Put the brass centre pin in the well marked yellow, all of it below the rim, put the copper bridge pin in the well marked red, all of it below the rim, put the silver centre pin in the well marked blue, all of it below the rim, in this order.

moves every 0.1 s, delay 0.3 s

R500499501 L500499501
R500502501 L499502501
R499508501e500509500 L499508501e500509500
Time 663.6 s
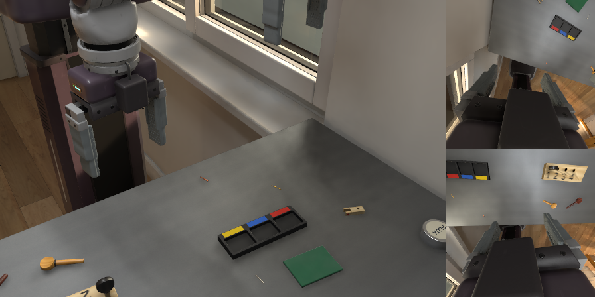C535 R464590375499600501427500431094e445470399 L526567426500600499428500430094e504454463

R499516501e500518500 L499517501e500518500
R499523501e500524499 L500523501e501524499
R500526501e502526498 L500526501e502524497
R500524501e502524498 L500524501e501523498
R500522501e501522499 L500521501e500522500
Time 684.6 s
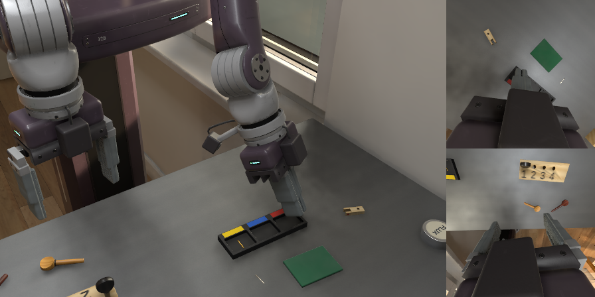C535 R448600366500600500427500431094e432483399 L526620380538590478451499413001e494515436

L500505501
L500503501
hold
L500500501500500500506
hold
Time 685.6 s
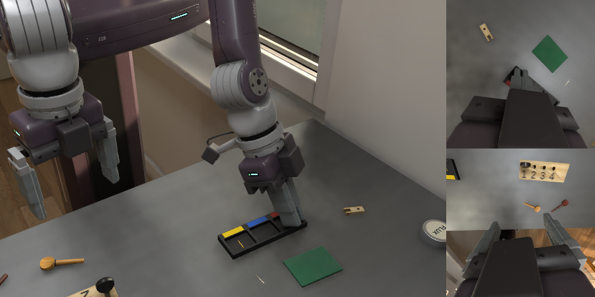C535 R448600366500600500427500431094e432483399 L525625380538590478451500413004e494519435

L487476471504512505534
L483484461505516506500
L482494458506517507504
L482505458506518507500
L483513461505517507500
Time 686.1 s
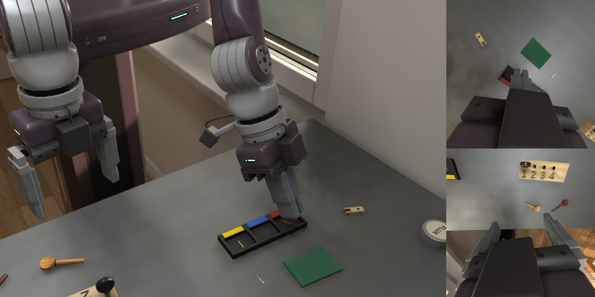C535 R448600366500600500427500431094e432483399 L523615373533592478444500417004e494513434

L487520472503513505500
L491521483502508503500
L496514493
hold
hold
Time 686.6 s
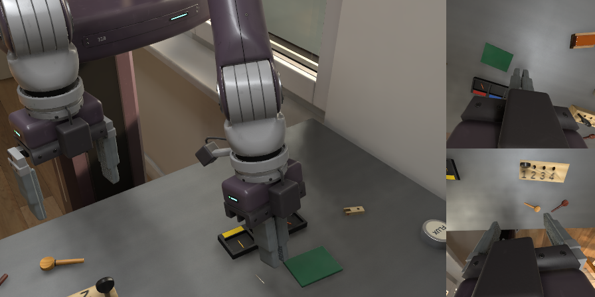C535 R448600366500600500427500431094e432483399 L515618353516597480423500437006e494530425

hold
L500499501
L500500501500500500532
L499502502
L499504503500501500500
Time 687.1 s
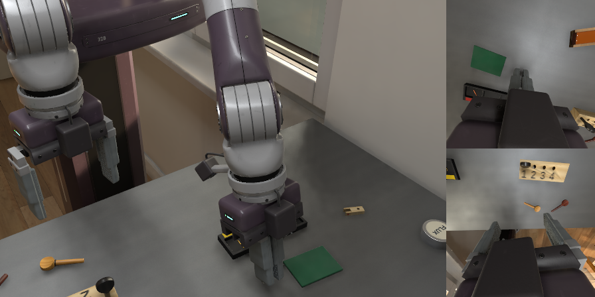C535 R448600366500600500427500431094e432483399 L513622351514597481421500439006e494537424

L499505503499502500470
L499506502
L499506502
L500507502
L500506502
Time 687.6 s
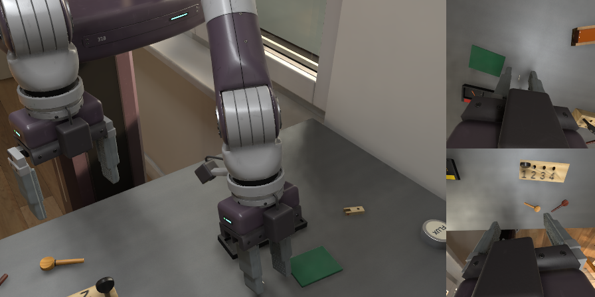C535 R448600366500600500427500431094e432483399 L513624351514597480420500440030e494538424

L500505501
L500503501
hold
hold
L500501501500500500532
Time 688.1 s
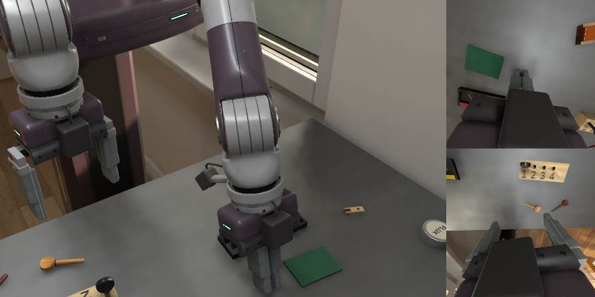C535 R448600366500600500427500431094e432483399 L513627351514597480420499440006e494541424

L500499501
hold
L501499502500500500471
hold
hold
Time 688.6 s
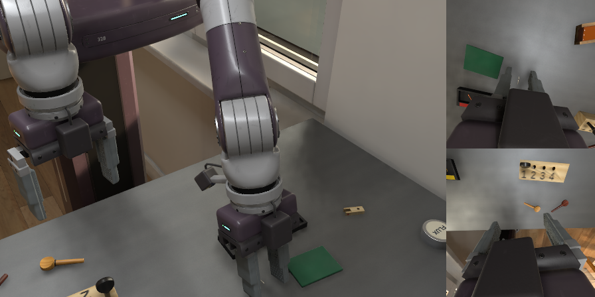C535 R448600366500600500427500431094e432483399 L513627351514597480420499440038e494541424

hold
hold
L500500502
L500501502
L500502502
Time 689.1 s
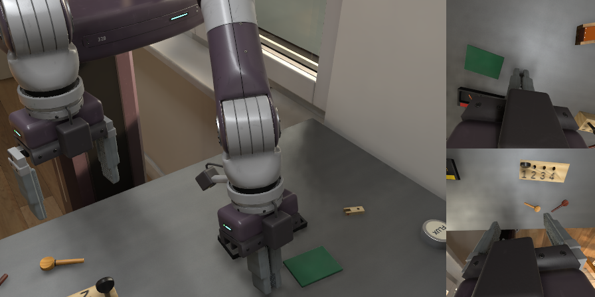C535 R448600366500600500427500431094e432483399 L513627351514597480420499440008e494541424

hold
hold
L500500502500500500530
L500499502
L501499502500500500490
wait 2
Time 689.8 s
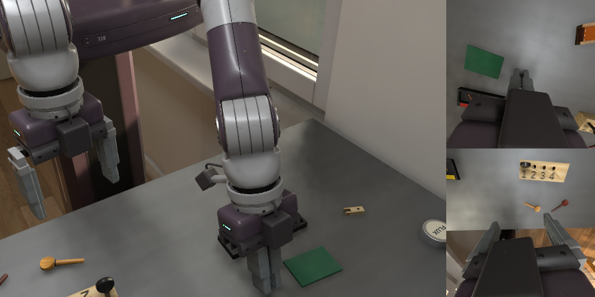C535 R448600366500600500427500431094e432483399 L513627351514597480420499440018e494541424

hold
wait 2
L500500501
L500501501
L500502501
hold
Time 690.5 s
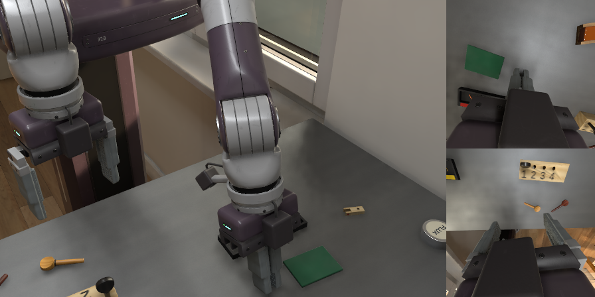C535 R448600366500600500427500431094e432483399 L513627351514597480420499440007e494540424

hold
L500501501
L500501501500500500497
hold
hold
hold
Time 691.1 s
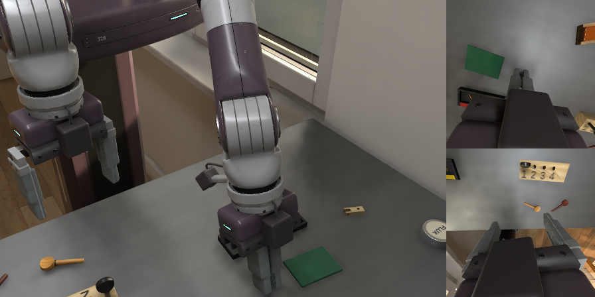C535 R448600366500600500427500431094e432483399 L513627351514597480420500440007e494541424

hold
hold
L500498502
L500496502
L500491502
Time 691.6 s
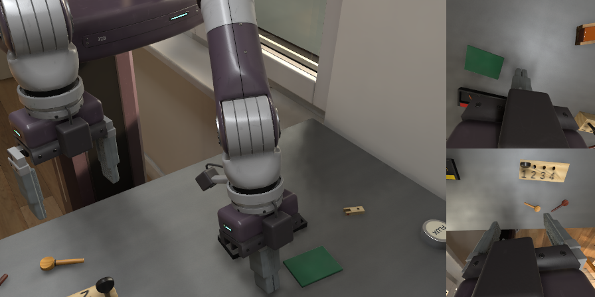C535 R448600366500600500427500431094e432483399 L513627351514597480420500440001e494541424

L500488502
L500487501
L500489502
L499493502
hold
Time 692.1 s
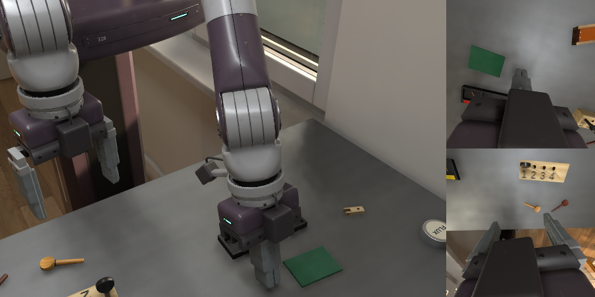C535 R448600366500600500427500431094e432483399 L513624351514597480420500440001e494538424

L500499501
hold
L501498502
L501495505499501499500
L501492510
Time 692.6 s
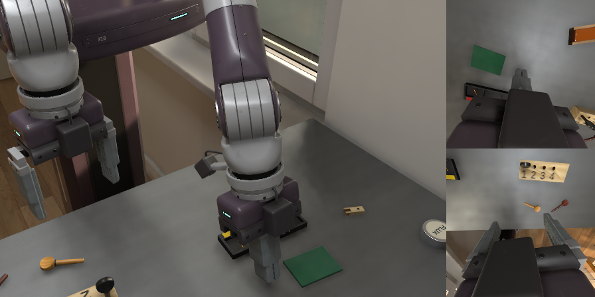C535 R448600366500600500427500431094e432483399 L513622351514597480420500440001e494535424

L502491516498502498500
L504492522497503498500
L504495527496504497500
L505497530495504497500
L505499529495504497500
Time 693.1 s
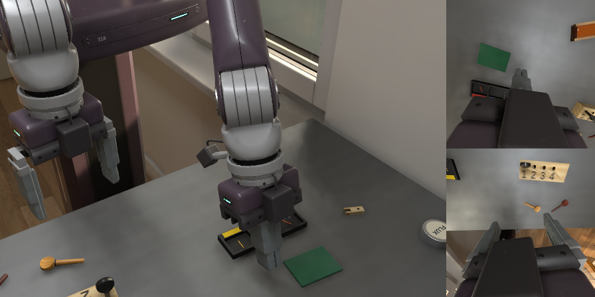C535 R448600366500600500427500431094e432483399 L514619356516596478418500442001e494528426

L504500525496503498500
L503502520498502498500
L502503515499502499500
L501502509
hold
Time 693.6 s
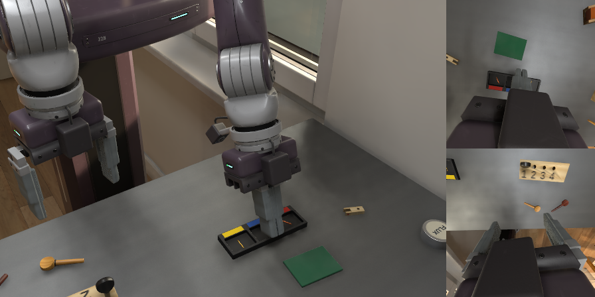C535 R448600366500600500427500431094e432483399 L516619369519593468415499448001e495514432

hold
hold
L498505504
L497511506
L498511505
L499507502499500500500
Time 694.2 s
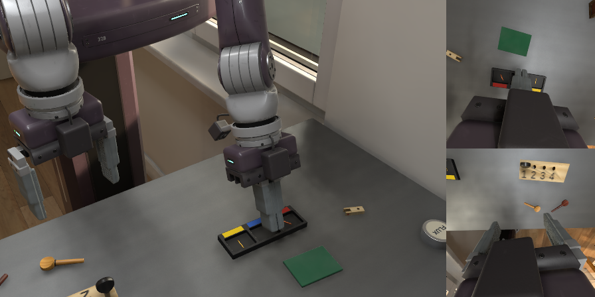C535 R448600366500600500427500431094e432483399 L516620372519593468414500449001e496513434

L500505502
L500503501
hold
L500500501500500500507
hold
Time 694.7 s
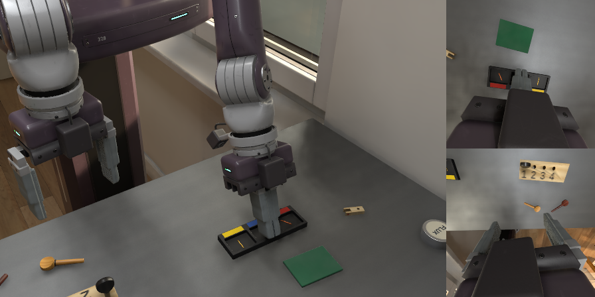C535 R448600366500600500427500431094e432483399 L515625373519593467414499449001e495517434

hold
hold
L500489502
L500477502
L499464503501500500500
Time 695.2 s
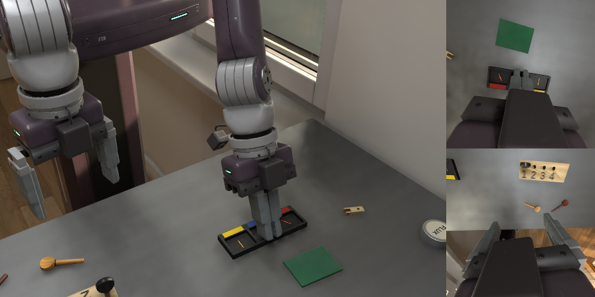C535 R448600366500600500427500431094e432483399 L515625373519593468414500449005e495517434

L498458507502500501525
L496461517506500503500
L494469526510499506500
L492483529512500507500
L492494527511500507500
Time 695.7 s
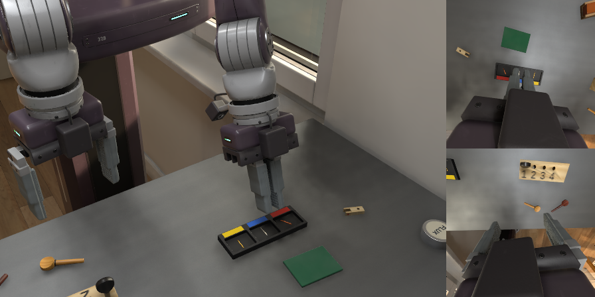C535 R448600366500600500427500431094e432483399 L515610375518593469414500449026e495506436

L495500517508500504500
L498500507
L499499502
hold
hold
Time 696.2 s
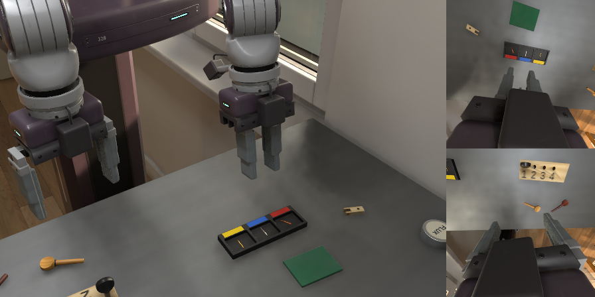C535 R448600366500600500427500431094e432483399 L512605386509598484414500449030e495496440

hold
hold
hold
hold
hold
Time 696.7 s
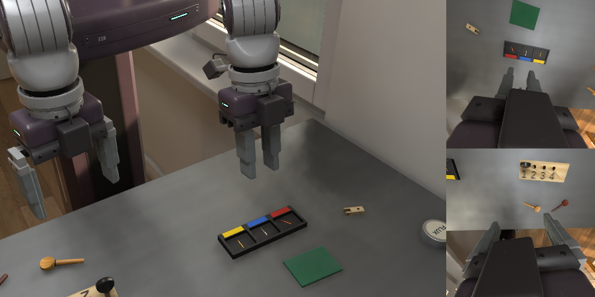C535 R448600366500600500427500431094e432483399 L511605386509598485414500449030e495496440

hold
hold
hold
hold
hold
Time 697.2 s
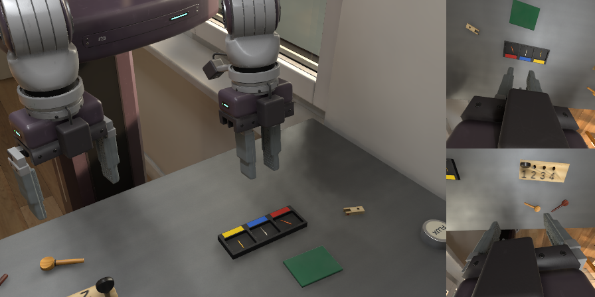C535 R448600366500600500427500431094e432483399 L511605386509598485414500449030e495496440

done
